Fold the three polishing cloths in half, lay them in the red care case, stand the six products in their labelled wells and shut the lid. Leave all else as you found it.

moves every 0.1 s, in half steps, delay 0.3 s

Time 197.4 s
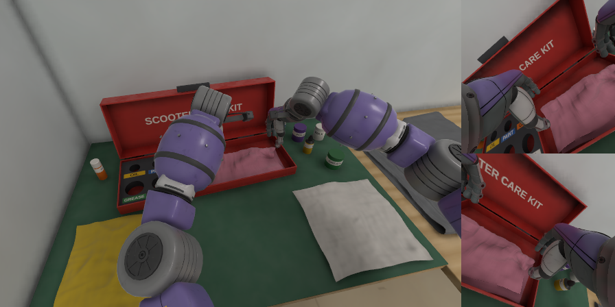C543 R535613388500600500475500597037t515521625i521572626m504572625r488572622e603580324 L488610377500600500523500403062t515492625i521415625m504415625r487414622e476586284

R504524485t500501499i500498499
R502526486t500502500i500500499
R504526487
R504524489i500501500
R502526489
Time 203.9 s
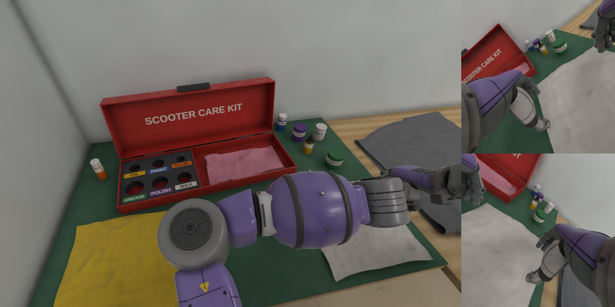C543 R605624338500600501480499598063t515508625i521585626m504585625r487586622e677587282 L558625329500600501520501402062t515492625i521415625m504415625r487414622e488580289

hold
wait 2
R500500500 L500502500
R500504500 L500506500
R500508500 L500508500
R500510500 L500508500
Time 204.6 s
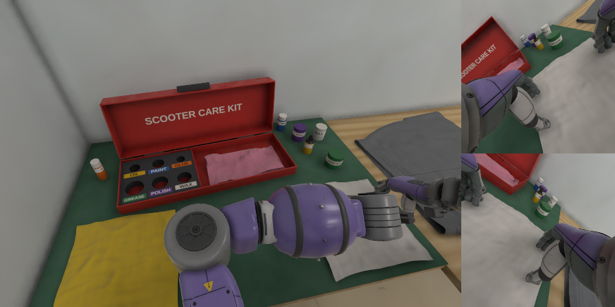C543 R606631337500600501480499598063t515508625i521585626m504585625r487586622e679589279 L559631328500600501520501402062t515492625i521415625m504415625r487414622e489585290

R500510500 L500508500
R500508500 L500510500
R500508500 L500510500
R500508500t500501500m500499500r500499500 L500508500
R500510500t500508500i500496500m500497500r500495500 L500510500
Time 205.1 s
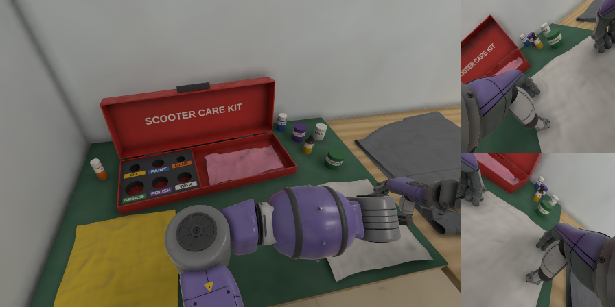C543 R606633337500600501480499598063t515508625i521585626m504585625r487586622e679589279 L559633328500600501520501402062t515492625i521415625m504415625r487414622e489586290

Rt501516499i500492500m500495500
Rt501519498i500491499m500494499
Rt501516498i500495499r500497500 L500508500
R500508502t501512499i500497500m500494500r500495500
R501506504t501509499i500498500m500496500r500494500
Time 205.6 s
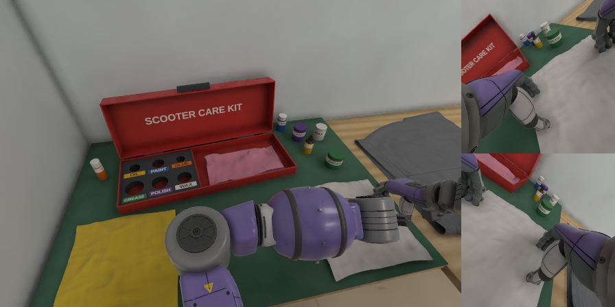C543 R606633337500600501480499598061t515508625i521582626m504585625r488582622e679589279 L559633328500600501520501402062t515492625i521415625m504414625r487414622e489587290

Rt501506500i500499500m500496500r500495500
Ri500499500m500496500r500496500 Lm501500501
Rt500503500
R500508502t500502500r500498500
hold
